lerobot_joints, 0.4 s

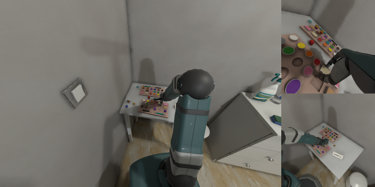R joints 14 24 121 -3 3, 568 -114 28, 1 3 -100, 96 -29 0, 16, tips 15 25 124, 15 67 125, 7 45 63. Torso joints 530. Base. Camera 22 160 687, 72 -11 -68, -15 -99 0
{"j1.pos": 14.5, "j2.pos": 24.4, "j3.pos": 121.3, "j4.pos": -2.9, "j5.pos": 2.8, "grip.pos": 16, "thumb_x.pos": 15.3, "thumb_y.pos": 24.9, "thumb_z.pos": 124.1, "index_x.pos": 15.1, "index_y.pos": 66.9, "index_z.pos": 125.0, "middle_x.pos": 6.6, "middle_y.pos": 44.5, "middle_z.pos": 62.8, "t1.pos": 529.5, "forward.pos": 0.0, "left.pos": 0.0, "turn_left.pos": 0.0}

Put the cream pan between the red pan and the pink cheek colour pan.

{"j1.pos": 14.5, "j2.pos": 23.0, "j3.pos": 121.1, "j4.pos": -1.3, "j5.pos": 2.8, "grip.pos": 24, "thumb_x.pos": 15.3, "thumb_y.pos": 20.8, "thumb_z.pos": 124.1, "index_x.pos": 15.1, "index_y.pos": 74.2, "index_z.pos": 125.0, "middle_x.pos": 6.6, "middle_y.pos": 43.3, "middle_z.pos": 71.1, "t1.pos": 529.5, "forward.pos": 0.1, "left.pos": 0.0, "turn_left.pos": 0.0}
